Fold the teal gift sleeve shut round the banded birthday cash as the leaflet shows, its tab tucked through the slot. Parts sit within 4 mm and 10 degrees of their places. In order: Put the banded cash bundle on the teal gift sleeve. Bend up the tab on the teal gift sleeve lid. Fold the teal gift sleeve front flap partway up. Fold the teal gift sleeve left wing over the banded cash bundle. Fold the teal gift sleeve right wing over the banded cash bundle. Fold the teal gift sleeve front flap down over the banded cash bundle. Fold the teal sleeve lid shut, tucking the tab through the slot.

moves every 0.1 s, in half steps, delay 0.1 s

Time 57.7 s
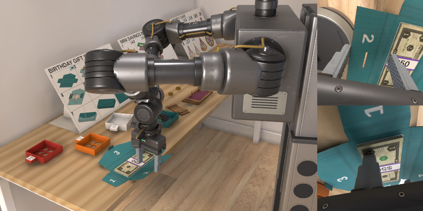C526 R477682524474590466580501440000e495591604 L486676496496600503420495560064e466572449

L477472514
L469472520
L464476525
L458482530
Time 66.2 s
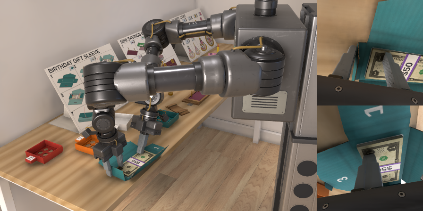C526 R477682524474590466580501440000e495591604 L457682499505599509560490579046e466579444

L513500518493502504500
L515506521495502503500
L510506515496500501500
L507504510
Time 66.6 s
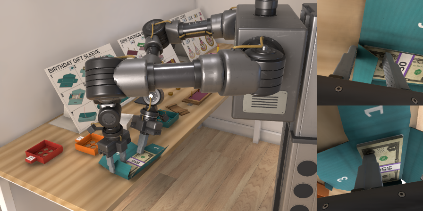C526 R477682524474590466580501440000e495591604 L460682503503600504561495579045e466578449

L504502507
L503496505500500500500
Re501514496 L501490504e500486506
L501488504502500499500
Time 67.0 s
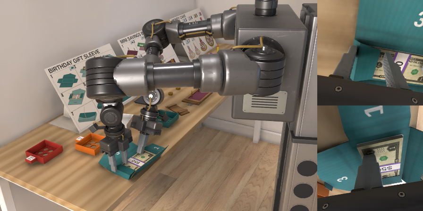C526 R477682524474590466580501440000e495591604 L461681504502600504561496579045e466577451

L500490506505500497487
L504496514506500493500
L509500519506500493473
L508506515508500494500
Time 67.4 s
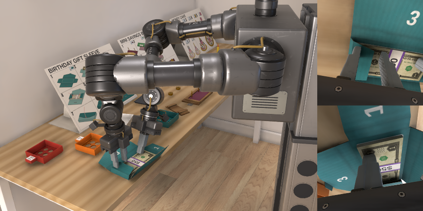C526 R477682524474590466580501440000e495592605 L462680506505600507560491579018e466577450

L502508507508500494500
L498510499509500492500
L496510499509500492500
hold
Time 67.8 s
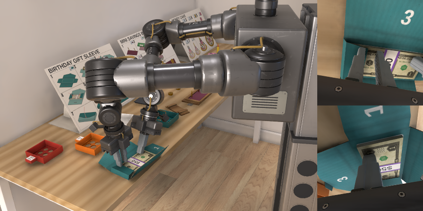C526 R477682524474590466580501440000e495592605 L462681507510599513560484578018e466579447

hold
hold
L498508501500498500497
R500514500501500498510 L498510501500496500500
R504498501501500498507 L498516501
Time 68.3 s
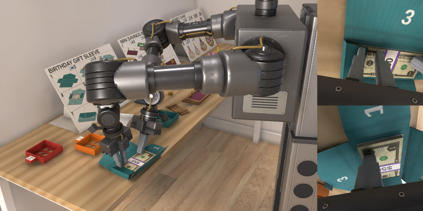C526 R477682524474590466580501440000e495592605 L462681507510599514559483579015e466580447

R511480505501500498525 L498520501
R524474509
R535480514502500499540
R546494520509500492500
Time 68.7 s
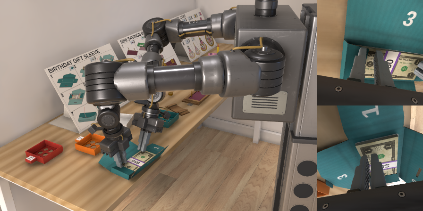C526 R480678526474590466580500440020e495589606 L462682507510599513559483579014e466580447

R548500522517498486538
R550504523523498479500e486464456
R550502523528498475529
R551502525533500472500
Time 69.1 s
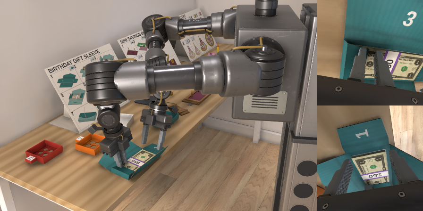C526 R490678530483596476580499441072e493583600 L462682507510599513559484579014e466580447

R550502527533500472526
R550504527529500477500
R549506527522500481511
R534520518514500487500
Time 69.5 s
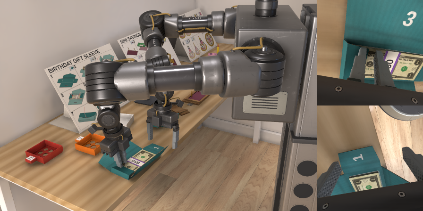C526 R500678535499600496580498440110e491580590 L462682507510599513559483579014e466580447

R520534510
R507534504
R502520501
R498512499
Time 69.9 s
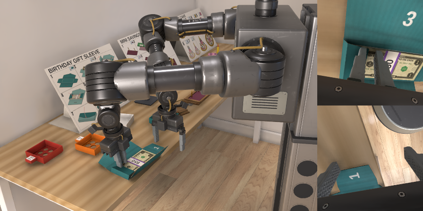C526 R505683537503600500580498440110e491584588 L462682507510599513559484579014e466580447

R498510499
hold
hold
R494504498 L498518499
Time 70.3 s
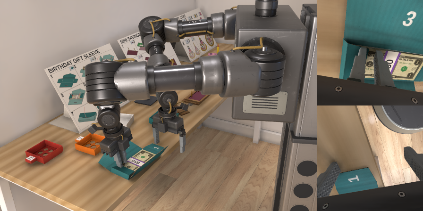C526 R505684537503600500580498440110e491585588 L462682507510599513559483579014e466580447

R490504497 L498520499
R489504495
R488504492
R490502493
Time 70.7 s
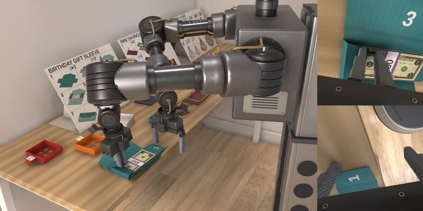C526 R504684536502600501580498440110e491585587 L462682507510599513559484579014e466580447

hold
R495500496
R494496498
R494494498
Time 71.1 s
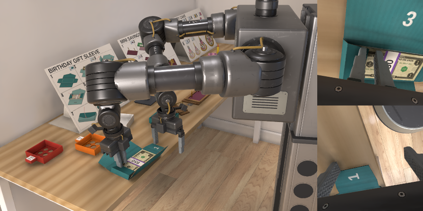C526 R504684536503600501580498439110e491585587 L462682507510599513559484579014e466580447

R494492498
R499494502
R500498506
R502508507
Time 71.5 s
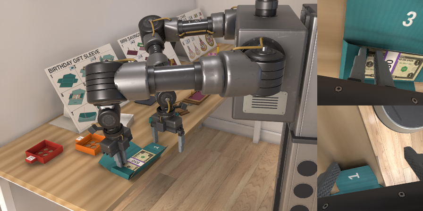C526 R504683536503600500580498440110e491584588 L462682507510599513558483579014e466580447

R499514502
R497512497
R493506494
R492504493
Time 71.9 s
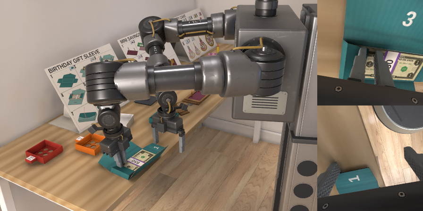C526 R504684537503600500580498440110e491585588 L462682507510599513559483579014e466580447

R492502491
R492500493
R495498496
R495494496e499490502
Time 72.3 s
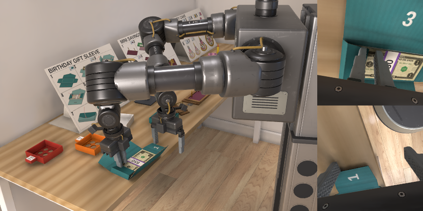C526 R504684536503600501580498440110e491585587 L462682507510599513559483579014e466580447

R495490496e499482498
R493488496e499482498
R493486494
R492486493
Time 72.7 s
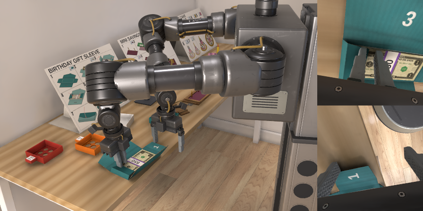C526 R503682536503600501580498440110e491582587 L462682507510599513559483579014e466580447

R490488491
R487488488
R484490483
R478492475
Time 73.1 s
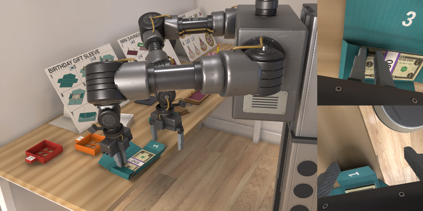C526 R502679535503600501580498439110e491580586 L462682507510599513559484579014e466580447

R474498467
R471502464
R474508467
R487516486
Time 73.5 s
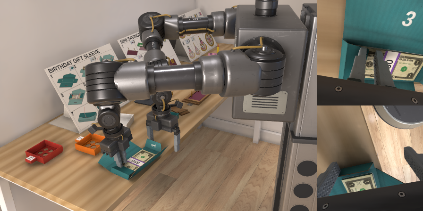C526 R498679529503600500580498440110e491580581 L462682507510599514559483579014e466580447

R502524507
R510526517 L499520498501500498503
R508524515
R504516507
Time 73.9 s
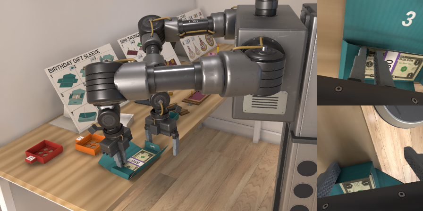C526 R499682529503600500580498440110e491583582 L462682507510599514558483579016e466580447

R500514500
R493512494
R493510490 L497520495500500500500
R491506489
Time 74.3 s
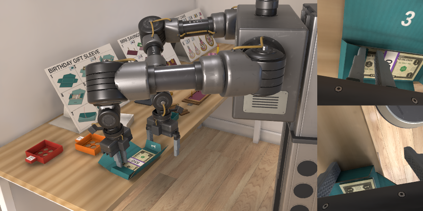C526 R499684530501600501580499440110e491585581 L462682507510599514559483579016e466580447

R490494491
R490488491
R489488488
R487492486
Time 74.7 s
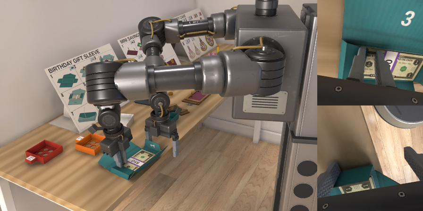C526 R498683528503600501580498440110e491583580 L462682507509599514559483579016e466580447

R486498483
R484502483
R486504483
R489504488
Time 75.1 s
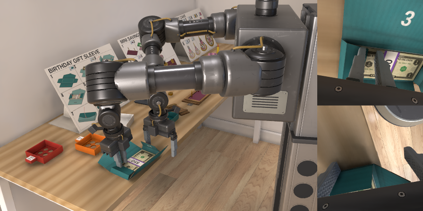C526 R496682526503600500580498440110e491583578 L462682507509599514559483579016e466580447

R493502494
R493496496
R493490494
R489488486498500501500
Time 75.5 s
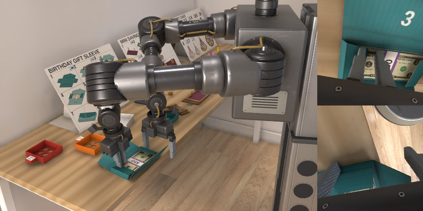C526 R495681525503600500580498440110e491582577 L462682507509599514559483579016e466580447

R483492480
R475498470498498501500e501490475
R471504464
R477510472
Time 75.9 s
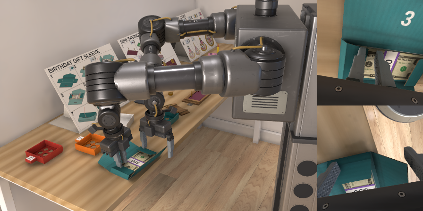C526 R492680521502600499580498440110e491581573 L462682507509599514559483579016e466580447

R487512486
R496510499
R501504504
R502502507
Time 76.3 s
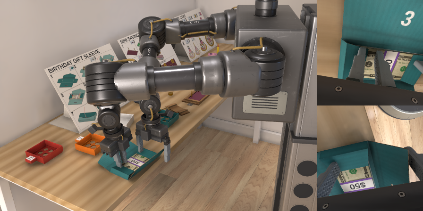C526 R490681518502600499580498441110e491582572 L462682507509599514559483579016e466580447

R502502507
hold
hold
R498504501
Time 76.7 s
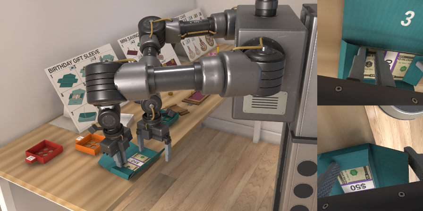C526 R491681519501600499581498441110e491582572 L462682507509599514559483579016e466580447

hold
hold
hold
R493502504499502498500 L499522496
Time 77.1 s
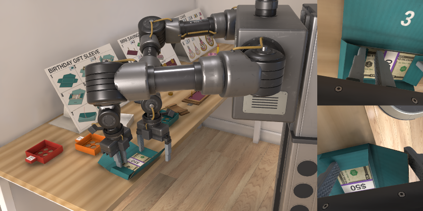C526 R491681519501600499581498441110e491582572 L462682507509599514559483579016e466580447

R487500509497502497492
R482496511493502490500
R482492511487500482480
R482488511482500476500
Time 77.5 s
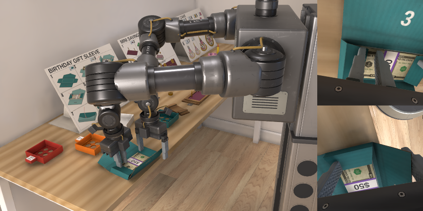C526 R489679520507600494580491440090e491582578 L462682507509599514559483579016e466580447

R485490510481500474489
R485490510481500472500
R485492508481500474490
R483496510482500476500
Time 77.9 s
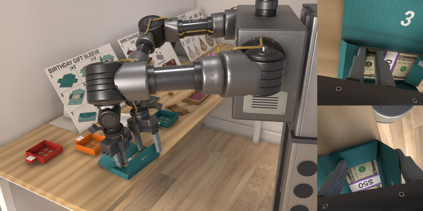C526 R486677522525595482576469443068e491584586 L462682507509599514559483579016e466580447

R485500508485500481490 L499522496
R485502508
R488506507499500498492
R488508507505500506500
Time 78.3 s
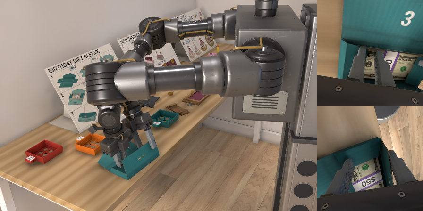C526 R484677524532591475573459446051e491586588 L462682507509599514559483579016e466580447

R488512507509502511491
R490514505515502519500
R493514504520500525494
R496514501523500529500
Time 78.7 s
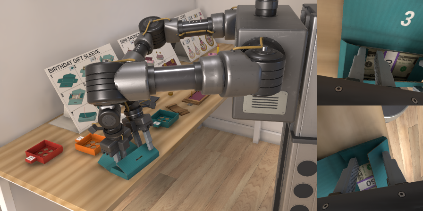C526 R483678525522596483577472442036e491584586 L462682507509599514559483579016e466580447

R496514501525500530497e496478455
R496508499523500529500
R496502499521500529500
R498498499521500529500
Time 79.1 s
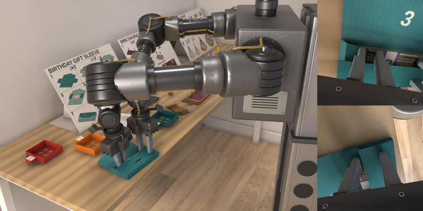C526 R483679525502600498580497440033e491580579 L462682507509599514559483579016e466580447

R501498498519500526497
R504500495515500519500
R506502493510500509492
R509506492
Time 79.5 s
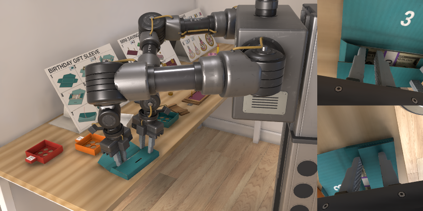C526 R484679524489599508579514440021e491578570 L462682508509599514559483579016e466580447

R506506493
hold
hold
hold
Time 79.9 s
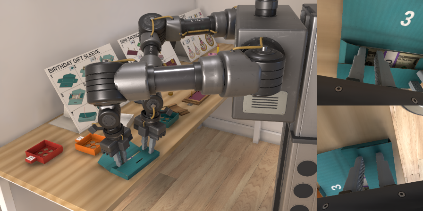C526 R484679524488599509579514440021e491578569 L462682508509599514559483579016e466580447

R501504498500500500491
hold
hold
hold
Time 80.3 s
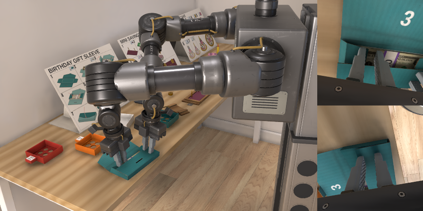C526 R485679523488599509579515440012e491578569 L462682508509599514559483579016e466580447

hold
hold
R498506499494498492500
R498506499488498484500
R496508501485500479500
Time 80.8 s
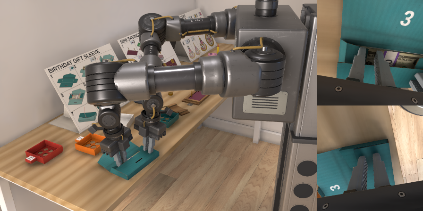C526 R485679523492600505580509441012e491579572 L462682508509599514559483579016e466580447

R498506499487500482500
R501504496491500487500
R507502492494500492512
R510502488
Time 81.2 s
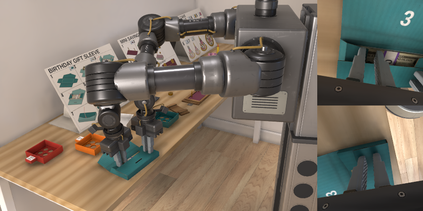C526 R485679523502600499580498440013e491581577 L462682508509599514559483579016e466580447

R512502489499500498523
R509502490
R509502492501500498511
hold
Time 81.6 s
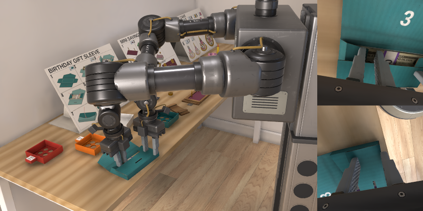C526 R488679521503600498580497440048e491581576 L462682508509599514559483579016e466580447

R501502498500500500500
R498504499504500507500
R498506499509500513500
R496506499512500516500
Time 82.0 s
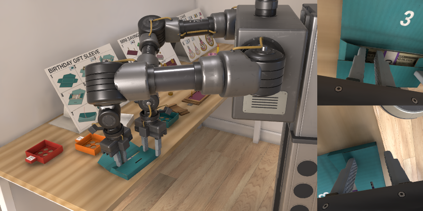C526 R488680521498600501580502440048e491581573 L462682508509599514559483579016e466580447

R496506499514500517500e505490456
R496506499510500522500
R498506499505498524493
R501502498497496526500
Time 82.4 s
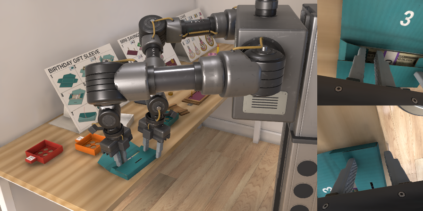C526 R488680521484598508579518441048e492580566 L462682508509599514559483579016e466580447

R502502499492494529484
R503500497487492532500
R504500495484492533493
R506500495481490530500e498524514
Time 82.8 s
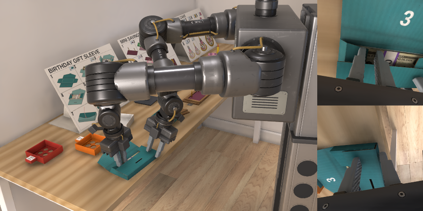C526 R489680520463593499577530443025e492581565 L462682508509599514559483579016e466580447

R506500495480490525495e497536526
R502504499485494515500
R498506499
R496510499
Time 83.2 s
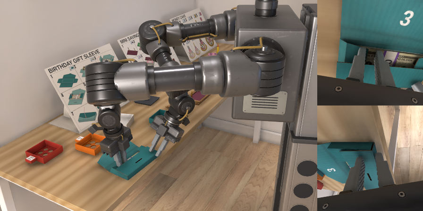C526 R490680520452587488575533443020e492585569 L462682508509599514559483579016e466580447

R496512499
R496512499
hold
hold
